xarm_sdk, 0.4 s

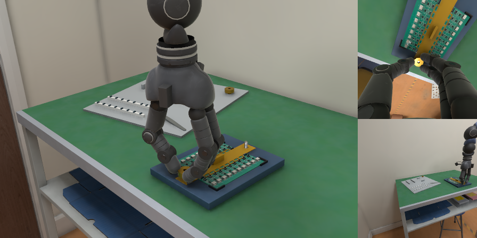R 686 -278 825, 0 0 -100, 53 -85 0, 12, tips 0 -18 176, 15 16 178, -15 17 178. Camera 390 -819 1189, 43 80 -41, 87 -50 -5
arm.set_servo_cartesian([685.8, -278.3, 825.0, 180.0, 0.3, 32.3])
arm.set_gripper_position(69)
arm.move_thumb(0.0, -18.0, 176.3)
arm.move_index(15.2, 16.5, 178.1)
arm.move_middle(-15.2, 17.2, 177.7)

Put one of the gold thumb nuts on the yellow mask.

arm.set_servo_cartesian([687.1, -278.4, 824.3, 179.5, 0.1, -14.4])
arm.set_gripper_position(1)
arm.move_thumb(0.0, -11.0, 174.0)
arm.move_index(15.2, 9.5, 175.9)
arm.move_middle(-15.2, 12.7, 175.7)
